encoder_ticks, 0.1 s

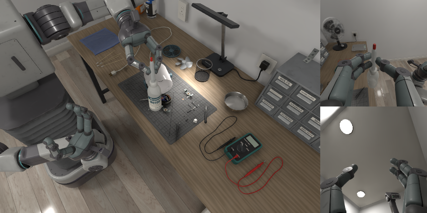R joints 60 -9 -66 68 40 84 -124, 580 120 416, 1 -2 100, -50 87 2, 75, tips 0 -46 146, 12 46 147, -12 45 147. L joints 142 103 -102 125 -98 49 -73, 565 383 422, 92 -19 -34, -20 -98 0, 5, tips 0 12 146, 12 -11 146, -12 -10 147. Torso joints 175. Camera 896 171 801, -46 33 -82, 62 79 -3
2729,1945,1301,2821,2505,3003,634,75,0,-46,146,12,46,147,-12,45,147,3669,3214,891,3468,929,2602,1217,5,0,12,146,12,-11,146,-12,-10,147,175

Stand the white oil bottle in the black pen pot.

2729,1945,1298,2815,2507,3010,636,75,0,-46,146,12,45,147,-12,46,147,3678,3285,884,3510,820,2651,1291,0,0,1,141,12,-4,143,-12,0,143,178
